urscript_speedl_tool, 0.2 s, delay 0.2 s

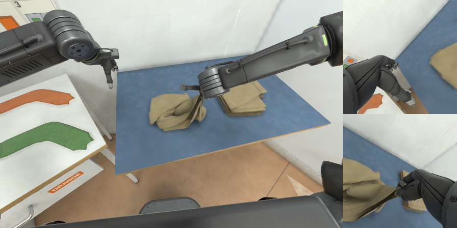R 126 386 386, 1 99 11, 29 -11 95, 0, tips 12 39 103, 17 49 105, 3 40 105, -11 39 102, -23 40 92. L -210 299 398, 0 100 0, 9 0 -100, 81, tips 13 10 103, 18 -89 104, 3 -90 105, -11 -90 102, -24 -88 86. Base. Head -5 52. Camera 570, 0 79 61, 100 0 0

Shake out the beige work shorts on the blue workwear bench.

speedl(in_tool([0.016, 0.044, -0.136, -0.24, 0.07, -0.28]), a=5) # right
rq_move(254) # right
set_thumb([0.000, 0.000, 0.000]) # right
set_index([0.000, 0.000, 0.000]) # right
set_middle([0.000, 0.000, 0.000]) # right
set_ring([0.000, 0.000, 0.000]) # right
set_little([0.000, 0.000, 0.000]) # right
speedl(in_tool([0.000, 0.000, 0.000, 0.00, 0.00, 0.00]), a=5) # left
rq_move(0) # left
set_thumb([0.000, 0.000, 0.000]) # left
set_index([0.000, 0.000, 0.000]) # left
set_middle([0.000, 0.000, 0.000]) # left
set_ring([0.000, 0.000, 0.000]) # left
set_little([0.000, 0.000, 0.000]) # left
set_base([0.000, 0.000, 0.00])
set_head([0.00, 0.00])
